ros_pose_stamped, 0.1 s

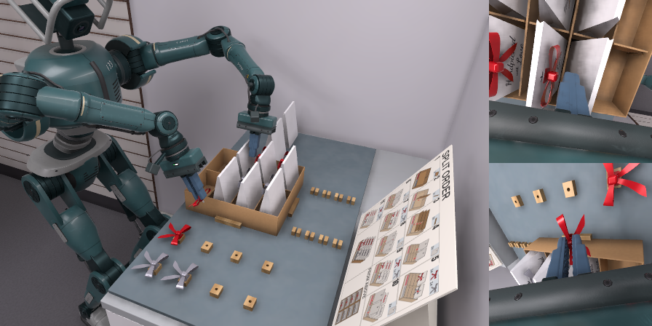R 548 -84 139, 45 5 -89, -88 -12 -45, 7. L 561 179 132, 3 -26 -97, -99 -13 0, 0. Base. Camera 1053 -726 778, -42 72 -55, 86 51 1
right_pose: {position: {x: 0.5481, y: -0.0841, z: 0.1392}, orientation: {x: -0.730, y: 0.643, z: -0.158, w: 0.170}}
right_gripper: {position: 0.0073}
left_pose: {position: {x: 0.5612, y: 0.1788, z: 0.1323}, orientation: {x: 0.745, y: -0.655, z: 0.097, w: 0.087}}
left_gripper: {position: 0.0000}
base: {forward: 0.0000, left: 0.0000, turn_left: 0.000}

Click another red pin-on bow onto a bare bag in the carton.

right_pose: {position: {x: 0.5110, y: -0.0501, z: 0.1605}, orientation: {x: -0.700, y: 0.618, z: -0.240, w: 0.266}}
right_gripper: {position: 0.0064}
left_pose: {position: {x: 0.5604, y: 0.1792, z: 0.1278}, orientation: {x: 0.745, y: -0.654, z: 0.097, w: 0.087}}
